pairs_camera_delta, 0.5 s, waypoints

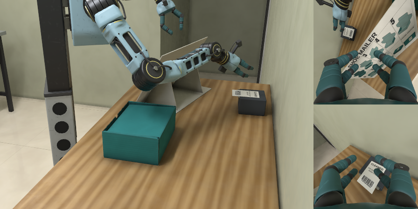R 370 -152 1472, 75 24 62, 43 53 -73, 40, tips 19 -28 131, 19 28 131, -19 28 131, -19 -28 131. L 84 -335 1550, 43 90 6, -90 43 6, 33, tips 19 25 131, 19 -25 131, -19 -25 131, -19 25 131. Base. Camera 636, 1 -92 -40

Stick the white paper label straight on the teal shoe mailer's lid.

R: position x=-20 y=+12 z=+11 rotation rx=-18.0 ry=-8.5 rz=-1.4 grip=-24 thumb thumb_x=+0 thumb_y=+3 thumb_z=+1 index index_x=+0 index_y=-2 index_z=+1 middle middle_x=+0 middle_y=-3 middle_z=+0 ring ring_x=+0 ring_y=+3 ring_z=+0 | L: grip=-1 index index_x=+0 index_y=+0 index_z=+0 middle middle_x=+0 middle_y=-1 middle_z=+0 ring ring_x=+0 ring_y=+0 ring_z=+0 | base forward=+0 left=+0 turn_left=+0.0
